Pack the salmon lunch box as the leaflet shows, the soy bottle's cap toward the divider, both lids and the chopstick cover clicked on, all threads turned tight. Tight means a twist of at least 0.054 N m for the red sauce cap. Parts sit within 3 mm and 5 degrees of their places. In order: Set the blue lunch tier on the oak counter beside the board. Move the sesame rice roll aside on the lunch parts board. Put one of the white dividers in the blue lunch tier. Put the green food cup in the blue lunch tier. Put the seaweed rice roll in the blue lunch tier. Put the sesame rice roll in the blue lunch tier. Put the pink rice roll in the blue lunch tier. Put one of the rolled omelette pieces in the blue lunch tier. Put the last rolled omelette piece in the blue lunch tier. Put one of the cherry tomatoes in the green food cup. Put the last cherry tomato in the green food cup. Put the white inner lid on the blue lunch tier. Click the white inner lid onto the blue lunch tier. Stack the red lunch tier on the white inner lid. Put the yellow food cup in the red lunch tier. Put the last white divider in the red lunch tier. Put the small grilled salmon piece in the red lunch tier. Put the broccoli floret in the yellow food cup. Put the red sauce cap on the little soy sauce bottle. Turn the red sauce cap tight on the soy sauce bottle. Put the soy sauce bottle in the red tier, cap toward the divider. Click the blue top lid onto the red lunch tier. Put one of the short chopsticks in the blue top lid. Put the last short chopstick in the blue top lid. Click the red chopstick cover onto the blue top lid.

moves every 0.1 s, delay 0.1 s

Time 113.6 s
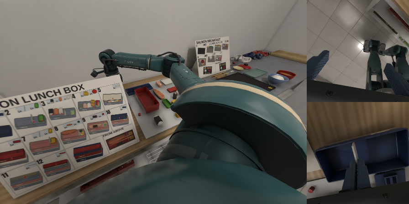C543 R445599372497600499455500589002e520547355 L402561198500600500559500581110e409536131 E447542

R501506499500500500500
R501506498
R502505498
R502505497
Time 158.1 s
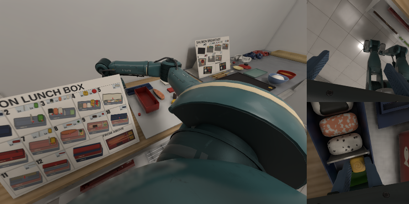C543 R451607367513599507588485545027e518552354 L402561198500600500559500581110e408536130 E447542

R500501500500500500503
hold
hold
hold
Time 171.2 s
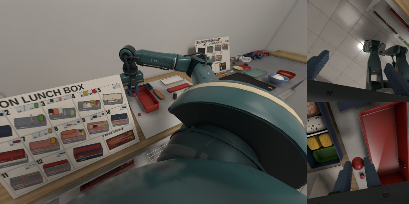C543 R467593362500600500590500543024e539548355 L402561198500600500559500581110e409536130 E447542

R466519491
R482515495
hold
R500500500
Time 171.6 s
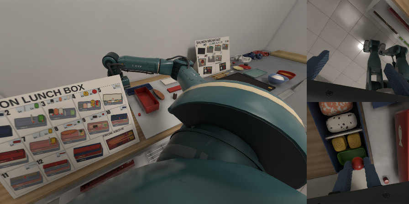C543 R455599359500600500590500544024e530551355 L402561198500600500559500581110e409536130 E447542

hold
R500501500
R501507500500499500500
R501513500
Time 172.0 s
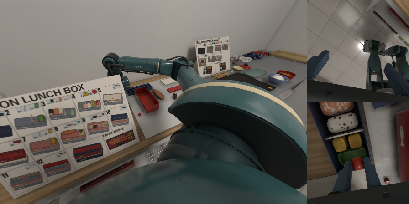C543 R455600359500600500589500545024e531551355 L402561198500600500559500581110e409536130 E447542

R501518500
R500518500
R500514500
R500508499
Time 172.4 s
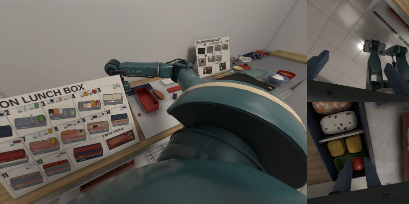C543 R455607359500600500589500545024e531554355 L402561198500600500559500581110e409536130 E447542

R500503500
R500501500500500500503
hold
hold
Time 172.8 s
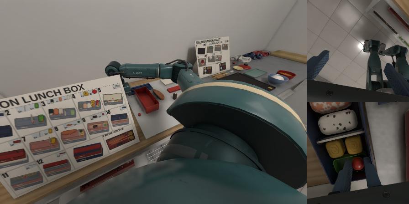C543 R455608359500600500589500545027e531554355 L402561198500600500559500581110e409536130 E447542

hold
hold
hold
hold
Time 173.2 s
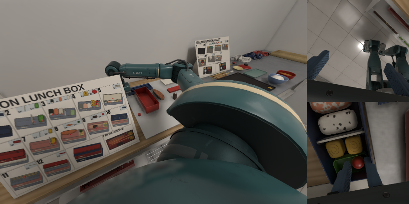C543 R455608359500600500589500545027e531554355 L402561198500600500559500581110e409536130 E447542

R500487500
R502473501
R510466503
R520470506
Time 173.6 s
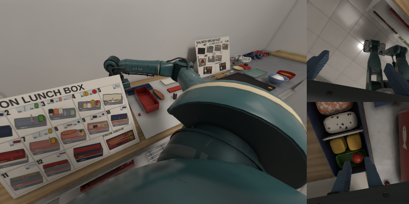C543 R457599360500600500589500545027e533551355 L402561198500600500559500581110e409536130 E447542

R534482510500501500500
R545494513500502500508
R550500514500502500500
R550500514500502500500
